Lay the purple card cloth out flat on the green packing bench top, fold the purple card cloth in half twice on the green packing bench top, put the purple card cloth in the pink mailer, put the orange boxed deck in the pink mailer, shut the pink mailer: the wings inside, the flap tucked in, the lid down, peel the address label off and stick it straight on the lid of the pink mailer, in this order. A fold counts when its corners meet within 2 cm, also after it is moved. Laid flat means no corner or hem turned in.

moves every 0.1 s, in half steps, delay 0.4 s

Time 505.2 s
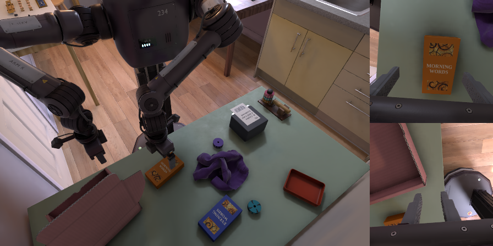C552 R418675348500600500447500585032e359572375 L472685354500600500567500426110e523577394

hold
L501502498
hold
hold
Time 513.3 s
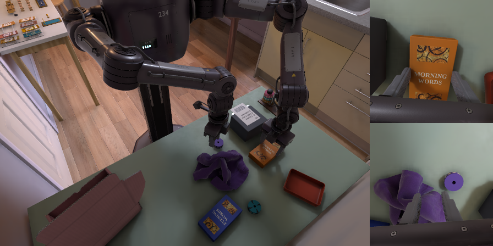C552 R522684369498600496553504585035e457586360 L581697369500600500562500421070e584588432

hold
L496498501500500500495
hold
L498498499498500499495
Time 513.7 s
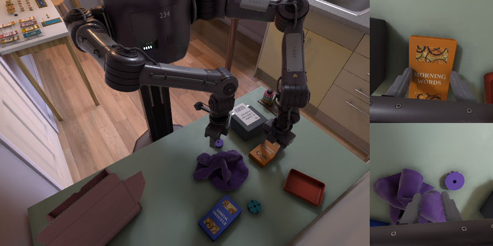C552 R523684368498600496553504585035e457587360 L582697369499600500562500421060e584588433

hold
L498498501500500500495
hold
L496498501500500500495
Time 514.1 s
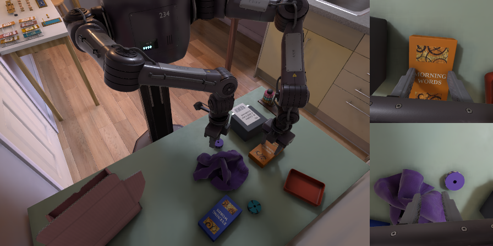C552 R523684368498600496553504585035e457586360 L581697369499600500562500421050e584588433

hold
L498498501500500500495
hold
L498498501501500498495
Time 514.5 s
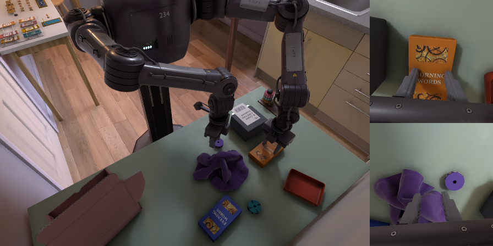C552 R523684368498600496553504585035e457587360 L581697369499600499562500421045e584588433

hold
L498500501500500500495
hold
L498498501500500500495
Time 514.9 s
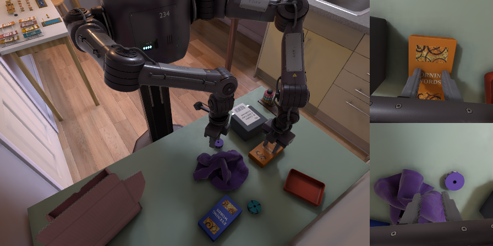C552 R523684368498600496553504585035e457587360 L581697369499600499562500421030e584588433

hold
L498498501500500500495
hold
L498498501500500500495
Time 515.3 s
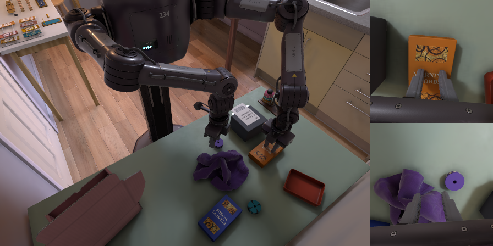C552 R523684368498600496553504585035e457586360 L581697369500600500562500421020e584588433

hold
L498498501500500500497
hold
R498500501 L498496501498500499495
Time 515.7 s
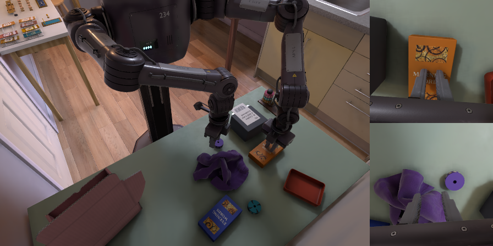C552 R523684368498600496553504585035e457587360 L581697369499600500562500421010e584588433

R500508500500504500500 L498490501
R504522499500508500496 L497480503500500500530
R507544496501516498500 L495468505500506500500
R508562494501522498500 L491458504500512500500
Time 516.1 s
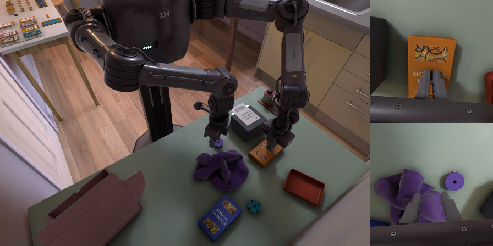C552 R523684368498600496553504585035e457587360 L581697369499600500562500421005e584588433

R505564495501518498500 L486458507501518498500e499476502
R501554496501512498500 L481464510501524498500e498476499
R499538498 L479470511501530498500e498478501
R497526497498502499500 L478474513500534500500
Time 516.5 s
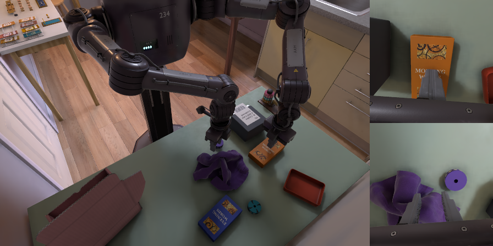C552 R525692368498600497561504579035e459591361 L581692369499600499559500419006e585586435

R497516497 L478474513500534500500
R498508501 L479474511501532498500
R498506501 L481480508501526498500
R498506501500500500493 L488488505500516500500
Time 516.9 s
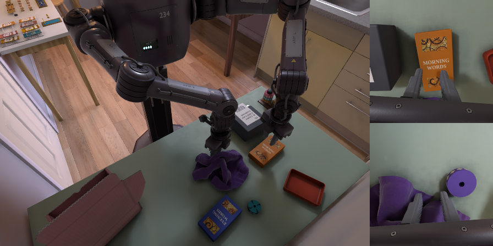C552 R526703367498600498567503574031e461599364 L577685371500600499542499409030e585581437

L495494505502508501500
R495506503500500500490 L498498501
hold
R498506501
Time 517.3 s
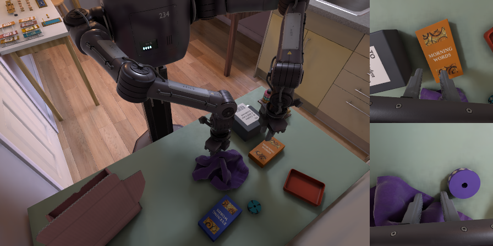C552 R526704366498600497567503574031e461601364 L573680373501600499521499402030e586578439

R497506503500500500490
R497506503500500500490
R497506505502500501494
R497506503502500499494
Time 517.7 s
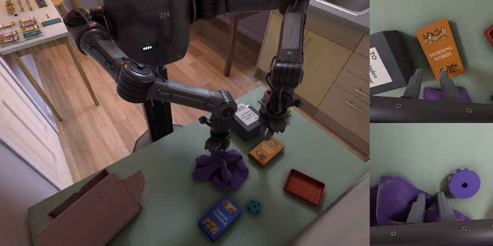C552 R526704366498600497567504574021e461601364 L573680373500600500519500402030e585577438

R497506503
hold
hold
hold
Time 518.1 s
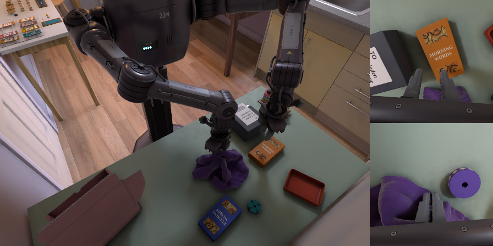C552 R526704366498600497567504574003e462601365 L573680373500600500519500402030e585577438

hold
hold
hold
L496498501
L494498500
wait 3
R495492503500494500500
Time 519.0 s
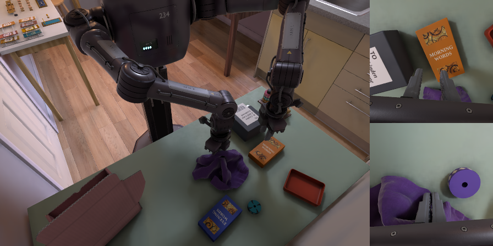C552 R526704366498600497567503574003e461601364 L573680373500600500519500402030e585577438

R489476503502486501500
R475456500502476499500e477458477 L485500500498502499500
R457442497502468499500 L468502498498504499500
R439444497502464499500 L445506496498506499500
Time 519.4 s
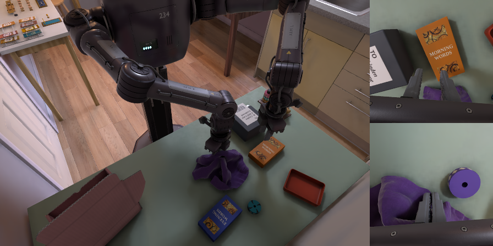C552 R525704366498600497567503574002e461601364 L572680373500600500519500402030e585577438

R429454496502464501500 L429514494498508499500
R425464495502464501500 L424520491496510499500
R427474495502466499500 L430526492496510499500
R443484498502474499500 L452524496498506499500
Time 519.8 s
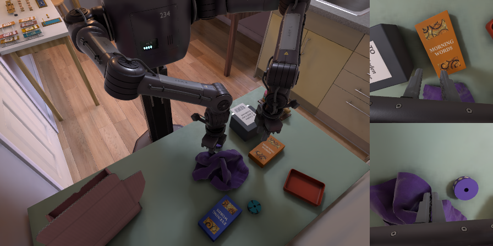C552 R521696366499600498553502585002e456593359 L570680372500600499517499402030e585577438

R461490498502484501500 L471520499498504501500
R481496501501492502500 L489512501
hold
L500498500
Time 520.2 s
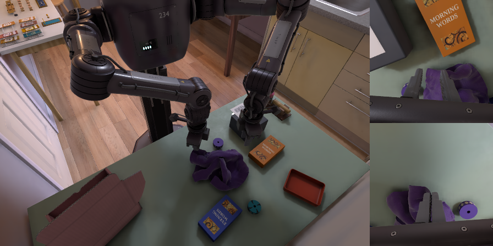C552 R503687364500600500526500597002e440584351 L553686370501600497510497401030e583580431

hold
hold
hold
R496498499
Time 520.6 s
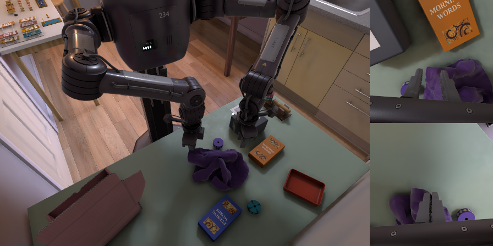C552 R500686364500600500520500598002e436583350 L551688370500600496509496400030e582582429

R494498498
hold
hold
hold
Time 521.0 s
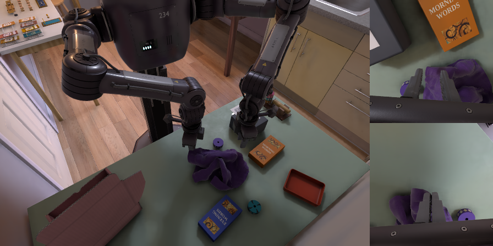C552 R500687364499600501520500598002e437583350 L551688370500600496509496400030e582582429

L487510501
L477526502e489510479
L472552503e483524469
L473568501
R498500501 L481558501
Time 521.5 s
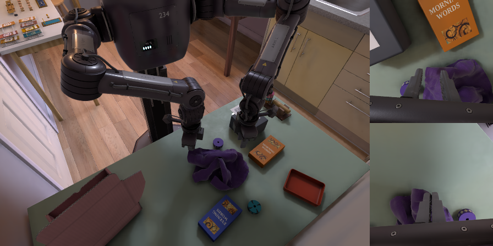C552 R500686364499600501521500598002e436583350 L551688370500600496509496400030e582582429

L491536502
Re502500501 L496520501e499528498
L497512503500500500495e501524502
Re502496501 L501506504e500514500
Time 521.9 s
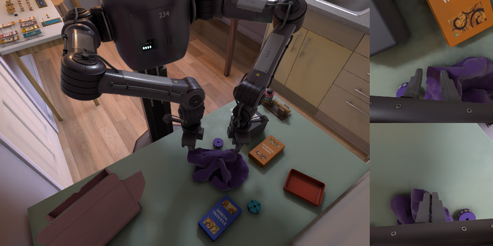C552 R500686364499600500521500598002e436583350 L546699370500600496509496400030e579587424

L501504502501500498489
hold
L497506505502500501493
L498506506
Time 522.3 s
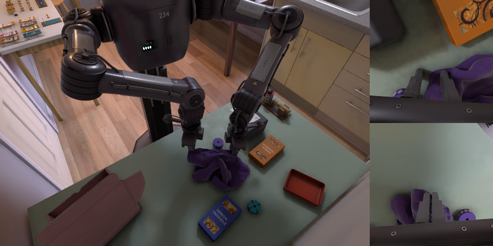C552 R500687364499600500520500598002e436583350 L545704370500600496509496400030e579592423

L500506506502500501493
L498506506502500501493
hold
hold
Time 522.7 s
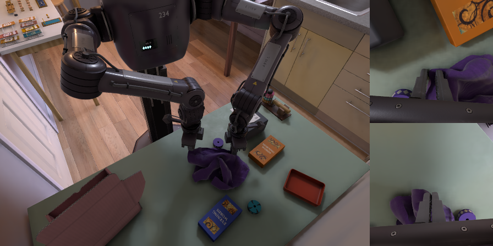C552 R500687364499600500521500598002e436582350 L545704369501600496509495400013e579592423

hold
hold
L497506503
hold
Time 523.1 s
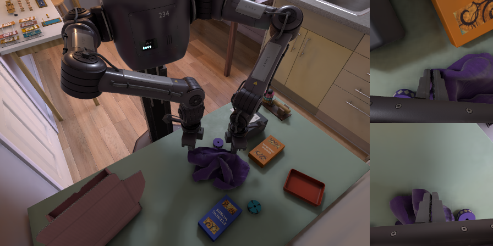C552 R500686364499600500520500598002e436582350 L545704370500600496509496400005e579592423

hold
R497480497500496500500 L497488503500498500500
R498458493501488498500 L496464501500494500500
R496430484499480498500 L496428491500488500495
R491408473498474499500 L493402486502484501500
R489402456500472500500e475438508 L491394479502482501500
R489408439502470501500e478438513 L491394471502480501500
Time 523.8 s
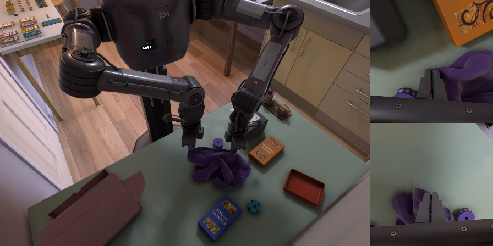C552 R500685364499600500519500598002e436581350 L545703370500600496509496401002e579592424

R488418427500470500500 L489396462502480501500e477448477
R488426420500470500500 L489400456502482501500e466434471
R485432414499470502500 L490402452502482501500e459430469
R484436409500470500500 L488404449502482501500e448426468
